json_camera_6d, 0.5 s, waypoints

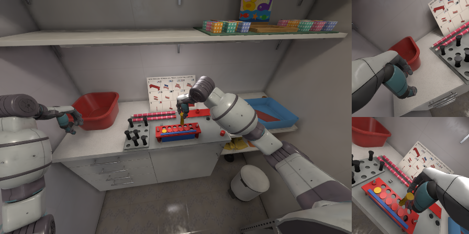R 43 -18 712, -1 74 67, -39 -62 68, 21, tips 21 37 153, 31 82 155, 6 76 154. L -535 53 627, 0 75 67, 13 66 -74, 43, tips 21 -26 153, 30 -89 155, 6 -90 154. Base. Head -8 42. Camera 1551, 0 -74 -67
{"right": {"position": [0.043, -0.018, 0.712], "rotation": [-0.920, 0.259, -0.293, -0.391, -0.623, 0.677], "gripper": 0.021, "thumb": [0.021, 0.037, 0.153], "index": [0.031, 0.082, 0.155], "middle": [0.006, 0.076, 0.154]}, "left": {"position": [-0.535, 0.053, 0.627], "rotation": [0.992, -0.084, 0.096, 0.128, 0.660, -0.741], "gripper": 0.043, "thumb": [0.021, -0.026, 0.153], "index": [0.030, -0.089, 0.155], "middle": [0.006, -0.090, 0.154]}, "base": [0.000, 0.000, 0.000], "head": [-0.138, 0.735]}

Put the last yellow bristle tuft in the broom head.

{"right": {"position": [0.106, 0.003, 0.726], "rotation": [-0.943, 0.225, -0.247, -0.334, -0.630, 0.701], "gripper": 0.007, "thumb": [0.023, 0.052, 0.149], "index": [0.030, 0.071, 0.152], "middle": [0.005, 0.073, 0.153]}, "left": {"position": [-0.535, 0.053, 0.627], "rotation": [0.992, -0.083, 0.098, 0.128, 0.659, -0.741], "gripper": 0.043, "thumb": [0.022, -0.026, 0.153], "index": [0.030, -0.089, 0.155], "middle": [0.006, -0.089, 0.154]}, "base": [0.000, 0.000, 0.000], "head": [-0.138, 0.735]}
